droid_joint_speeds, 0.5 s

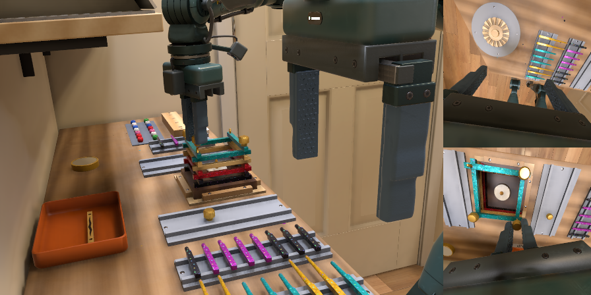R joints 93 37 -98 78 -86 84 -160, 550 -220 110, 0 0 -100, -35 94 0, 17. L joints 111 36 -110 81 -72 86 -138, 532 207 201, 0 0 -100, 0 -100 0, 110. Torso joints 366. Base. Camera 695 470 322, -25 -91 -32, -96 28 -6

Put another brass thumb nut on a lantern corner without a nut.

[-0.03, 0.00, -0.01, 0.00, -0.02, -0.03, 0.00, 0.92, 0.00, 0.00, 0.00, 0.00, 0.00, 0.00, 0.00, 0.00, 0.000, 0.000, 0.000, 0.000]
